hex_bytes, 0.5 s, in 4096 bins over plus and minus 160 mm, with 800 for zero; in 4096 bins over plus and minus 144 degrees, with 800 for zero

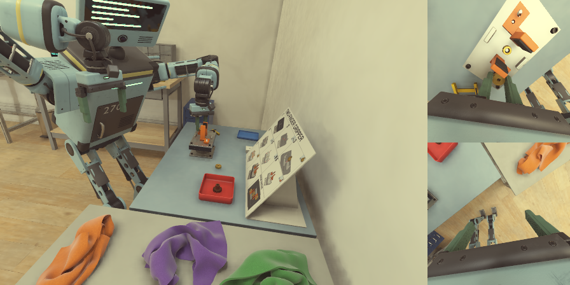R -306 237 632, 0 100 0, -50 0 -87, 110. L -34 428 1012, 0 100 0, -94 0 -33, 26. Base. Camera 531, 3 45 89, 100 -7 0

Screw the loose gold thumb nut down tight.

8008008008008008000008037FD802800800A0BA1A800800800
